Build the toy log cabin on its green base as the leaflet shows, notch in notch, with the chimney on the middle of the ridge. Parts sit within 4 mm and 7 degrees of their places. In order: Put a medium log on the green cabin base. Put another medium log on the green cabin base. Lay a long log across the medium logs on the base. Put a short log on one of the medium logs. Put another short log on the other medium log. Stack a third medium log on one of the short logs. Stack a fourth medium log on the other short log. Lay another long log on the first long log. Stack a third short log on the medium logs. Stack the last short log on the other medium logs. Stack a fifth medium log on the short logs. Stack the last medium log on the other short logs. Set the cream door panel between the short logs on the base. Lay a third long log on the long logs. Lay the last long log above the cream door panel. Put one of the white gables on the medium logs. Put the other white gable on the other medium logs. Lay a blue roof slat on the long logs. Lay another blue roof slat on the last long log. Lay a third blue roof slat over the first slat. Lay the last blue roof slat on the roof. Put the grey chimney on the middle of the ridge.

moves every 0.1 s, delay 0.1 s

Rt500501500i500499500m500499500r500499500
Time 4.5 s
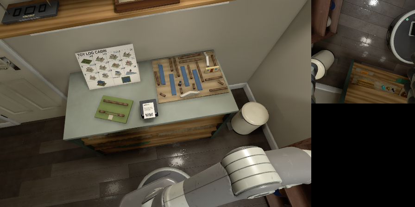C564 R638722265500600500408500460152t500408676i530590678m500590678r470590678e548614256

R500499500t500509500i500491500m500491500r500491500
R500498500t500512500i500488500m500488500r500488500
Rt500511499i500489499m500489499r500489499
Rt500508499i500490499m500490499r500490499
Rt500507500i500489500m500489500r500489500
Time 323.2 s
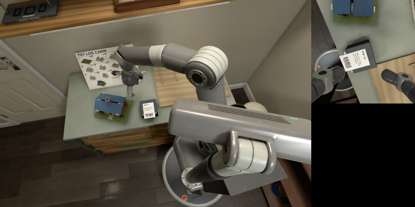C564 R455713379498600500521500598060t500458667i530625657m500541669r470622659e530605328

R509507500
hold
hold
hold
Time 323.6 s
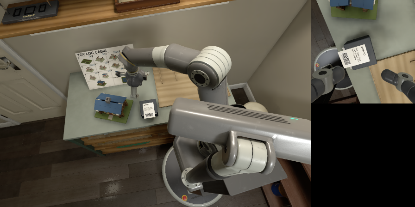C564 R458715379499600500521500598060t500458667i530625657m500541669r470622659e532604327

hold
hold
hold
hold
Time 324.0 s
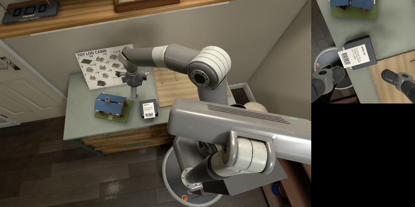C564 R458715379499600500521500598060t500458667i530625657m500541669r470622659e532604327

hold
hold
hold
hold
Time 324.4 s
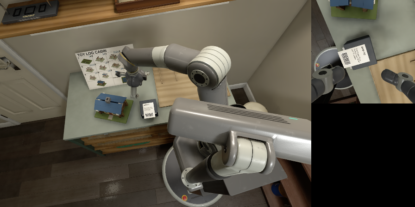C564 R458715379499600500521500598060t500458667i530625657m500541669r470622659e532604327

done
